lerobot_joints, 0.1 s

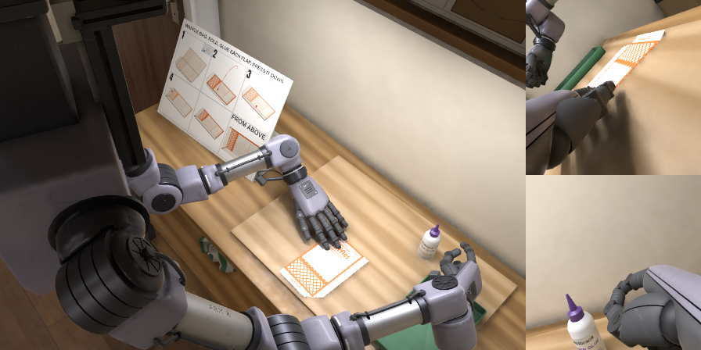R joints 32 9 65 63 -56 -2, 674 -172 92, 7 81 -58, 99 -1 10, 0, tips 33 78 94, 26 110 121, 5 40 64, -11 37 59, -27 36 54. L joints 13 -6 86 41 -84 -82, 493 84 -24, 15 -18 -97, -14 97 -20, 30, tips 56 -103 74, 30 -143 97, 5 -153 102, -20 -145 98, -44 -120 88. Torso joints 478. Base. Camera 100 -573 1033, 24 62 -75, 93 -37 0
{"right_j1.pos": 31.9, "right_j2.pos": 9.0, "right_j3.pos": 64.5, "right_j4.pos": 63.2, "right_j5.pos": -56.2, "right_j6.pos": -1.8, "right_grip.pos": 0, "right_thumb_x.pos": 33.0, "right_thumb_y.pos": 78.3, "right_thumb_z.pos": 94.3, "right_index_x.pos": 26.5, "right_index_y.pos": 110.3, "right_index_z.pos": 121.3, "right_middle_x.pos": 5.0, "right_middle_y.pos": 40.3, "right_middle_z.pos": 64.2, "right_ring_x.pos": -11.2, "right_ring_y.pos": 37.3, "right_ring_z.pos": 58.7, "right_little_x.pos": -26.8, "right_little_y.pos": 35.8, "right_little_z.pos": 54.3, "left_j1.pos": 12.7, "left_j2.pos": -6.2, "left_j3.pos": 86.2, "left_j4.pos": 40.7, "left_j5.pos": -83.8, "left_j6.pos": -81.9, "left_grip.pos": 31, "left_thumb_x.pos": 55.8, "left_thumb_y.pos": -103.5, "left_thumb_z.pos": 74.2, "left_index_x.pos": 30.3, "left_index_y.pos": -143.5, "left_index_z.pos": 96.8, "left_middle_x.pos": 5.0, "left_middle_y.pos": -153.4, "left_middle_z.pos": 101.6, "left_ring_x.pos": -20.1, "left_ring_y.pos": -144.8, "left_ring_z.pos": 97.6, "left_little_x.pos": -43.7, "left_little_y.pos": -119.8, "left_little_z.pos": 88.4, "t1.pos": 478.0, "forward.pos": 0.0, "left.pos": 0.0, "turn_left.pos": 0.0}

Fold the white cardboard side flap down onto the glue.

{"right_j1.pos": 29.3, "right_j2.pos": 9.8, "right_j3.pos": 68.6, "right_j4.pos": 62.7, "right_j5.pos": -62.2, "right_j6.pos": -14.7, "right_grip.pos": 0, "right_thumb_x.pos": 33.1, "right_thumb_y.pos": 78.2, "right_thumb_z.pos": 94.1, "right_index_x.pos": 26.6, "right_index_y.pos": 111.0, "right_index_z.pos": 120.7, "right_middle_x.pos": 5.0, "right_middle_y.pos": 40.3, "right_middle_z.pos": 64.1, "right_ring_x.pos": -11.0, "right_ring_y.pos": 37.3, "right_ring_z.pos": 59.1, "right_little_x.pos": -26.8, "right_little_y.pos": 36.0, "right_little_z.pos": 54.9, "left_j1.pos": 12.6, "left_j2.pos": -6.9, "left_j3.pos": 85.9, "left_j4.pos": 38.0, "left_j5.pos": -84.0, "left_j6.pos": -82.0, "left_grip.pos": 16, "left_thumb_x.pos": 55.9, "left_thumb_y.pos": -103.5, "left_thumb_z.pos": 74.1, "left_index_x.pos": 29.3, "left_index_y.pos": -137.5, "left_index_z.pos": 102.8, "left_middle_x.pos": 4.0, "left_middle_y.pos": -148.3, "left_middle_z.pos": 107.6, "left_ring_x.pos": -19.7, "left_ring_y.pos": -144.2, "left_ring_z.pos": 97.1, "left_little_x.pos": -44.4, "left_little_y.pos": -122.3, "left_little_z.pos": 85.1, "t1.pos": 477.6, "forward.pos": -0.2, "left.pos": 0.0, "turn_left.pos": 0.0}
